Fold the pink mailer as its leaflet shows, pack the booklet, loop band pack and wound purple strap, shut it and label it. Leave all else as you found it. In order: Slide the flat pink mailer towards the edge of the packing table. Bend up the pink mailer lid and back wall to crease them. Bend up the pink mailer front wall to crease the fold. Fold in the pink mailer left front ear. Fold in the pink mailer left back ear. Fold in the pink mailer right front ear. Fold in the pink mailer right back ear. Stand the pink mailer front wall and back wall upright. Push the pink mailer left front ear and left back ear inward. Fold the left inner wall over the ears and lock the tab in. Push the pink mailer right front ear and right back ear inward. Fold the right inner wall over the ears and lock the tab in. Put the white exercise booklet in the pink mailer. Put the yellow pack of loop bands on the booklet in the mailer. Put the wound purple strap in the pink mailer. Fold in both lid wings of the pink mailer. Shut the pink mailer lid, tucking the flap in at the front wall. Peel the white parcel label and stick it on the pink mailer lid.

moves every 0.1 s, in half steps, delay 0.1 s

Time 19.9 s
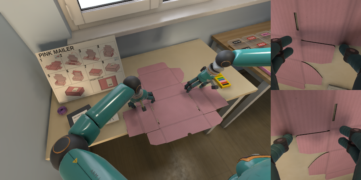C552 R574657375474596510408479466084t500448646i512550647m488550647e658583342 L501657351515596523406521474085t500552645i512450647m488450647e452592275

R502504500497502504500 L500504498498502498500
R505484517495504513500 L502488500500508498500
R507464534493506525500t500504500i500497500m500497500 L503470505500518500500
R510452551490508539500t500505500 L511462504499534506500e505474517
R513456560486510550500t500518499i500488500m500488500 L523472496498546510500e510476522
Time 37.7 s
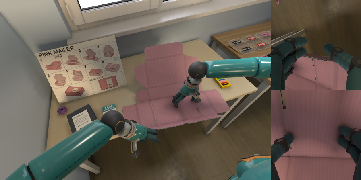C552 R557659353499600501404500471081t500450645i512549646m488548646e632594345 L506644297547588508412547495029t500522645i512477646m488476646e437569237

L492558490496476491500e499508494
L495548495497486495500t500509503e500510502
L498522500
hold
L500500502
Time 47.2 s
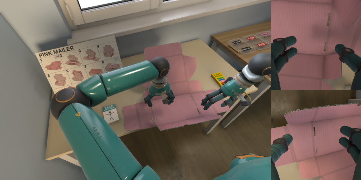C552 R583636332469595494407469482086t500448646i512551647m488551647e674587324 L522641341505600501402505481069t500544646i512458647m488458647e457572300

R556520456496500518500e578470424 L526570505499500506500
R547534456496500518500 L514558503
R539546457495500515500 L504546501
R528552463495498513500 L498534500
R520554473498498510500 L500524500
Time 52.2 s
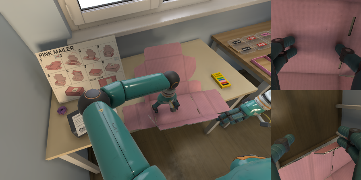C552 R597654323450586490416449484074t500454646i512545647m488546647e694587303 L529659342500600500402500481071t500544646i512456646m488458646e466582306

R434494556t500504500i500488500m500488500 Li500494502m500502501
R423498538t500507500i500488500m500488500
R425502520t500511500i500488500m500488500e442530548
R431510507t500512500i500487500m500491501
R443518501t500512500i500487500m500502503 Lt500495500m500498500
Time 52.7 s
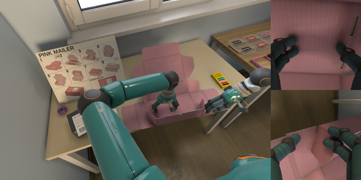C552 R581650336448585491417447483039t500465646i512527647m488516644e682596315 L529659342500600501402500481070t500547646i512459647m488460647e465582306

R460524498t500512500i500494500m500506505 Li500489501m500497500
R483520503t500509500m500512506 Lt500494500i500488501
R508506510t500509497i500492497m500506503 Lt500493500m500497500
R541502510t500519491i500481493m500493497 Li500489501m500497500
R565500511t500526486i500476489m500484492 Lt500494500i500489501
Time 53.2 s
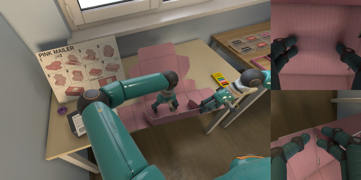C552 R575653336448585490416447484014t500482645i512516647m488509645e677599319 L528659342501600500402501481070t500545645i512458647m488458647e465582306

R576500517500500502500t500518491i500484493m500487494
R578500530499500506500t500489507i500512505m500512505 Lt500494500m500497500
R565502552496500509500 Li500489501
R551502573495500513500
R534502596497500516500
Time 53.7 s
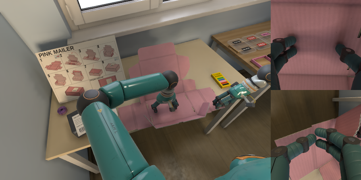C552 R594652343445583490419444485003t500489643i512509645m488509645e688592310 L528659342501600500402501481071t500545645i512457646m488457647e465582306

R521502610498500518500
R508506616496500518500e449534539 Lt500493500
R501510618496500518500e431536550
R494510613497502516500e422530552 Lm500500501
R490512604497502514500e412522554
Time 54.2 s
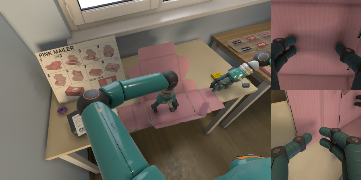C552 R598653372432572486429431486012t500484646i512514646m488514647e678600317 L528659342501600500402501481071t500545645i512457646m488456647e465582306

R484514591500502510500 Lm500501500
R478514579500502508500 Li500488501
R469512561499502506500
R457510540
R454510515500500500500
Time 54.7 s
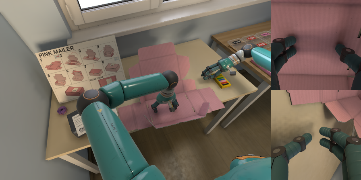C552 R592654394425564486437423488013t500484646i512514646m488514647e652603331 L528659342501600500402501481071t500545645i512457646m488456647e465582306

R459506490 Lm500502500
R472502466501502496500 Lt500493501
R488498447501502494500
R497494432502500492500e584500466 Lm500502500
R497492422502500488500e580486467
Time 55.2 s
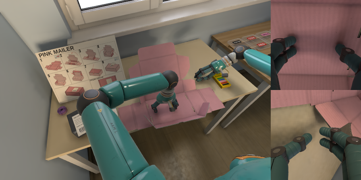C552 R583655389426566486435425488013t500484646i512514646m488514647e655605329 L528659342500600500402500481071t500544646i512457646m488457647e465582306

R483490419502500482500
R462490425503500476500
R447494440503498474500 Lt500492500
R441494458503498476500
R446498473502500480500 Li500488501
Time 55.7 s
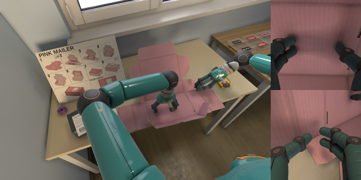C552 R577653369440579489422439485013t500484646i512514646m488514647e667600325 L528659342500600500402500481070t500544646i512457646m488457647e465582306

R460500488503500486500
R479502494502500492500
R503502496 Li500488501
R526502501
R549502510
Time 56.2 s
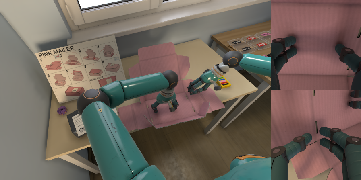C552 R569652365449586491416448484013t500484646i512514646m488514647e662598329 L528659342500600500402500481070t500544646i512457646m488457647e465582306

R569498520e540484483
R584492529e545478480
R586486531496502501500t500493500i500507500m500508500e543478480 Lt500493499
R577480525490510500500t500492500i500509500m500509500
R562476514482520496500t500493500
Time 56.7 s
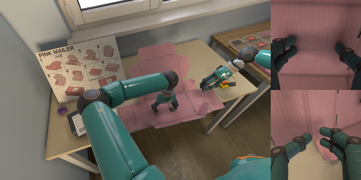C552 R587651369449585490416448485015t500483646i512516646m488516647e672594324 L528659342500600500402500481070t500544646i512457646m488457647e465582306

R543472500473530495500
R524474491463540491500 Lt500494500
R511478484455548489500 Li500487501
R502482482453552489500
R500482482452552486500 Lt500495501
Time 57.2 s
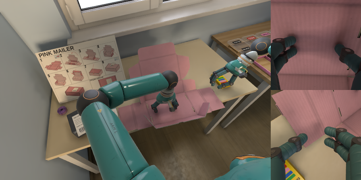C552 R598643369450585483415455526030t500476646i512523646m488523647e676588322 L528659342501600500402501481069t500543645i512457646m488457646e465582306

R500482482452552486500
R500482482451554488500e502482502
R500480480451554488500
R500480480451554488500 Lm500500501
R500482482451552488500
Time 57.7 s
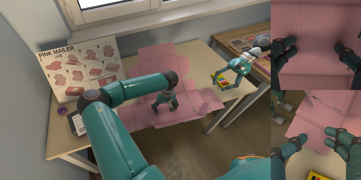C552 R598638362448580471438488578030t500476646i512523646m488523647e677584323 L528659342500600500402500481069t500543645i512457646m488458647e465582306

R500482482451552488500 Lt500496501
R501486486461544490500
R502494492479524494500 Lt500496500m500499500
Lt500496500
Li500488500
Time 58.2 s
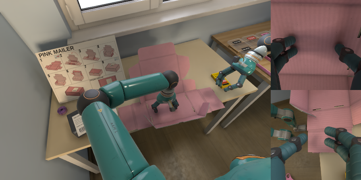C552 R598633358443574465474524594030t500476646i512523646m488523647e679582321 L528659342500600500402500481069t500543646i512456647m488458647e465582306

R499502504
R498506510509490504500t500506500i500495500m500495500
R494514519527470509500 Lm500498500
R493520527540454512500t500506500m500495500 Lt500497500
R492522529544448513500t500504500i500495500m500495500e479510514
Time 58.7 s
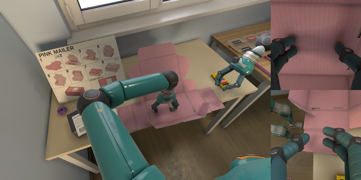C552 R597635360444576467460511591021t500481646i512519646m488519647e678583322 L528659342500600500402500481070t500543645i512456646m488458647e465582306

R492522531546448513500t500501500i500499500m500499500e481508513
R492520531546448513500t500508497i500495498m500494498 Li500489500
R494522529546448513500t500501500i500498500m500498500 Li500489501
R492522529546450515500t500506498i500496499m500495499
R492524529546450515500t500510496i500492498m500492497
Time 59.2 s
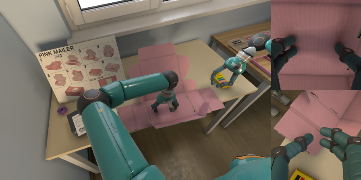C552 R595640368449582474423470557011t500486645i512515646m488514646e673587325 L528659342500600500402500481070t500544645i512456646m488458646e465582306

R492522529546448513500t500498501i500500501m500501501 Lt500497501i500490501m500497500
R494522531546450513500m500503501
R493524535544452515500 Lt500498501
R491526543537458518500e480520508
R486528558527468520500 Lm500500501
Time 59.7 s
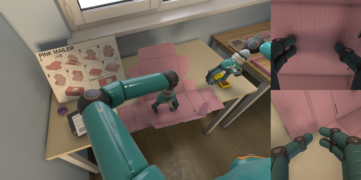C552 R593646376446583484416445500011t500485645i512514647m488514646e670593325 L528659342500600500402500481071t500544646i512457646m488456646e465582306

R482528568516480520500 Lm500501500
R480526569509490518500
R480524569503496515500 Lm500502500
R483520556500498512500
R484514538 Lm500502500
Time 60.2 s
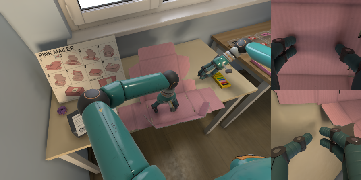C552 R587652393435574484428433483012t500485646i512514647m488514646e653599332 L528659342500600500402500481071t500544646i512457646m488456647e465582306

R487510526499502504500
R485510524 Lt500497500m500502500
R485510526499500504500
R480508520e397470516
R466508507e413476507
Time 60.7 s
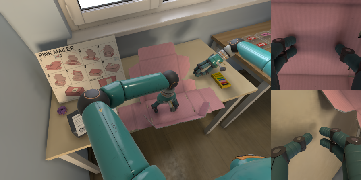C552 R583654400431571484431429483012t500485646i512514647m488514646e634597337 L528659342500600500402500481071t500544645i512457646m488457646e465582306

R457508500500502500500e475500501 Lm500502500
R456504493e542524494
R463504480e571530494
R473502480e552520494
Re521508498
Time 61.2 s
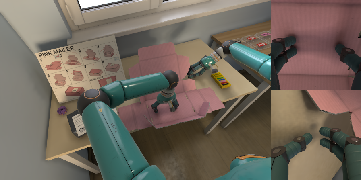C552 R573655397431571484431429483012t500485646i512514647m488514646e632598337 L528659342500600500402501481070t500544645i512457646m488457646e465582306

R498502500
Lt500497501
hold
R506498491
R516494471498500500500 Lm500500501
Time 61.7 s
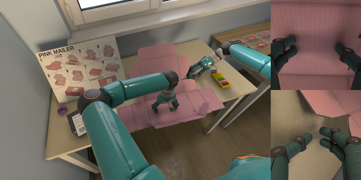C552 R572655396431571485431429484012t500485646i512514647m488514646e635599336 L528659342500600500402500481070t500544646i512457646m488458646e466582306

R525492456
R521490445500500498500
R510492431499500494500
R491494423500498490500
R466498424503498484500 Lm500499500
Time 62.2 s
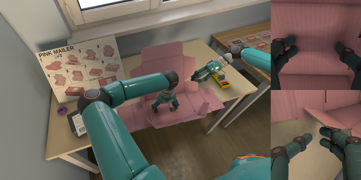C552 R576652381433573485429432485012t500485646i512514647m488514646e656601330 L528659342500600500402500481070t500544646i512457647m488458647e466582306

R447500437504498478500e505476507
R440500455504500478500e475474522 Li500490501
R444502473504500480500
R456502483503498486500 Lm500498500
R475502491502498492500m500504501
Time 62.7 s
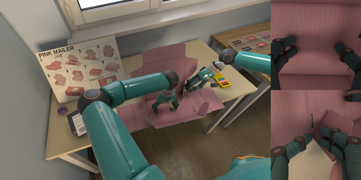C552 R564652368448584488418446481011t500485646i512514647m488512646e657596332 L528659342500600500402500481070t500544646i512457647m488458647e466582306

R501502496
R526502501m500504502
R549502512
R565498523
R581492532498500500500
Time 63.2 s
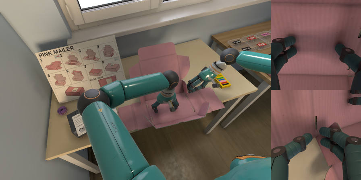C552 R569652368449585488417448481013t500485646i512514647m488516647e658595331 L528659342500600500402500481071t500544646i512456647m488457647e466582306

R585484533496504499500t500493500i500506500m500505499 Lt500497500i500491501
R578480528490510498500t500491500i500509500m500507499e535476489
R562476518482518496500
R542474504473530493500
R526474491465540489500
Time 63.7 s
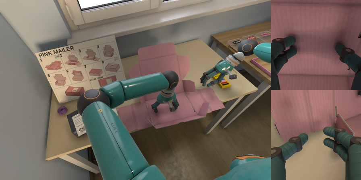C552 R589647375450585485414449495028t500477646i512522647m488522647e668590328 L528659342501600500402501481071t500544645i512456647m488457647e465582306

R511478484458546488500
R504480482454552487500
R500482482452554486500
R500482482452552484500e500482502 Lt500496500
R500482482452552484500e499480504 Li500492501
